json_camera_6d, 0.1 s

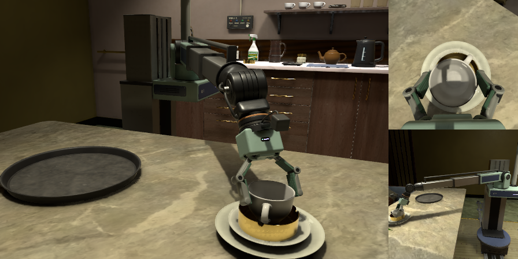R 143 130 587, 17 95 -28, -95 8 -30, 94. Base. Camera 348, 1 -96 -26
{"arm": {"position": [0.143, 0.130, 0.587], "rotation": [0.263, -0.315, -0.912, -0.950, 0.078, -0.302], "gripper": 0.094}, "base": [0.000, 0.000, 0.000]}

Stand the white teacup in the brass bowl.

{"arm": {"position": [0.143, 0.130, 0.587], "rotation": [0.263, -0.314, -0.912, -0.950, 0.080, -0.301], "gripper": 0.096}, "base": [0.000, 0.000, 0.000]}
